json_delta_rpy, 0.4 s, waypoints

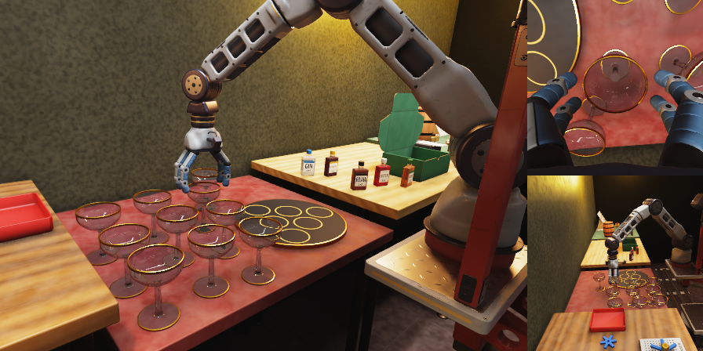R 855 292 129, -1 0 -100, 9 100 -1, 95, tips 18 -55 147, 18 57 147, -18 57 147, -18 -56 147. Camera 100 741 412, 72 -63 -28, -65 -76 5

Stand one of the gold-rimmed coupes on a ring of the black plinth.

{"arm": {"position": {"x": -0.7, "y": -0.4, "z": -16.6}, "rotation": {"roll": 0.1, "pitch": 0.1, "yaw": 0.5}, "grip": 0.57, "thumb": {"thumb_x": 0.0, "thumb_y": 8.7, "thumb_z": 0.0}, "index": {"index_x": 0.0, "index_y": -14.5, "index_z": 0.0}, "middle": {"middle_x": 0.0, "middle_y": -14.5, "middle_z": 0.0}, "ring": {"ring_x": 0.0, "ring_y": 14.3, "ring_z": 0.0}}}
